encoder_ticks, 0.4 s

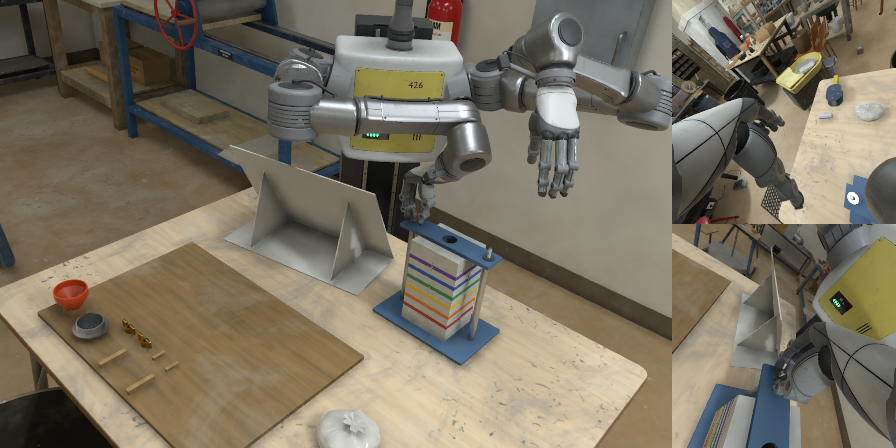R joints 96 26 -74 106 133 -100 -108, 420 30 247, 0 0 -100, -87 -50 0, 15, tips 16 35 134, 26 67 136, 7 65 135, -11 46 60. L joints 85 64 -47 119 76 -99 70, 621 195 463, 0 0 -100, -100 0 0, 104, tips 9 10 133, 25 -112 135, 6 -113 135, -11 -113 131. Torso joints 673. Base. Camera 1613 -204 953, -85 4 -52, 2 100 6
3146,2338,1205,3253,3561,911,818,15,16,35,134,26,67,136,7,65,135,-11,46,60,3015,2774,1515,3407,2909,925,2846,104,9,10,133,25,-112,135,6,-113,135,-11,-113,131,673,0,0,2048

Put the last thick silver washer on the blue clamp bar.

3147,2338,1206,3251,3562,910,819,18,16,33,134,26,68,136,7,66,135,-11,46,60,3015,2774,1515,3407,2909,925,2846,104,9,10,133,25,-112,135,6,-113,135,-11,-113,131,673,0,0,2048
